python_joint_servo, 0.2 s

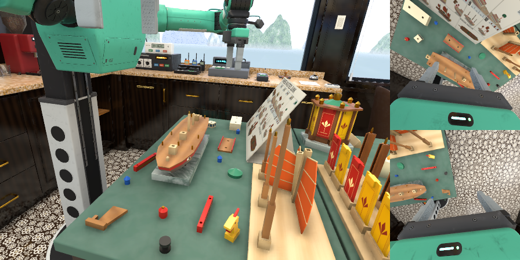R joints 142 84 -124 112 102 -105 28, 442 -495 1220, 0 0 -100, 0 -100 0, 110. L joints 90 36 -83 113 -87 96 -77, 513 112 1129, 0 0 -100, 44 -90 1, 80. Torso joints 733. Base. Camera 586 -742 1200, -22 91 -36, 97 25 4
right.servo_j([2.477, 1.466, -2.160, 1.961, 1.773, -1.826, 0.494])
right.gripper.move(0.110)
left.servo_j([1.576, 0.625, -1.453, 1.968, -1.525, 1.674, -1.340])
left.gripper.move(0.080)
torso.move(0.733)
base.move(0.000, 0.000, 0.000)

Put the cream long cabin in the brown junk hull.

left.servo_j([1.544, 0.760, -1.491, 2.000, -1.568, 1.629, -1.243])
